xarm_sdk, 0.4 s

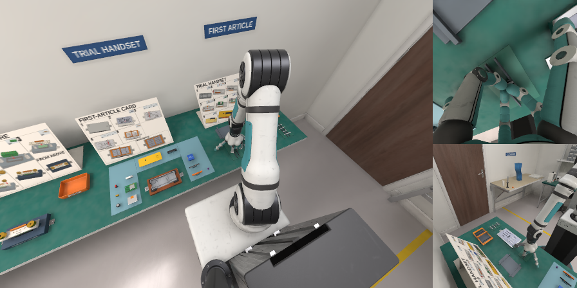R 449 -161 16, 1 -2 -100, -100 -5 -1, 2, tips 0 -8 133, 105 -34 135, 6 7 134, -6 8 133, -106 -34 135. Base. Camera 8 156 816, 52 -24 -82, -41 -91 0
arm.set_servo_cartesian([448.8, -160.9, 15.7, -179.7, -1.2, -87.3])
arm.set_gripper_position(13)
arm.move_thumb(0.0, -7.9, 132.7)
arm.move_index(105.3, -34.2, 135.0)
arm.move_middle(6.5, 7.0, 133.9)
arm.move_ring(-6.3, 8.1, 133.5)
arm.move_little(-106.0, -34.5, 135.2)
base.move(0.0, 0.0, 0.0)

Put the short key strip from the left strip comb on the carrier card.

arm.set_servo_cartesian([441.2, -184.3, 33.2, -180.0, -1.3, -86.5])
arm.set_gripper_position(2)
arm.move_thumb(0.0, -5.6, 131.6)
arm.move_index(105.8, -34.5, 134.7)
arm.move_middle(4.1, 5.8, 131.8)
arm.move_ring(-4.8, 6.4, 132.3)
arm.move_little(-105.9, -34.4, 135.2)
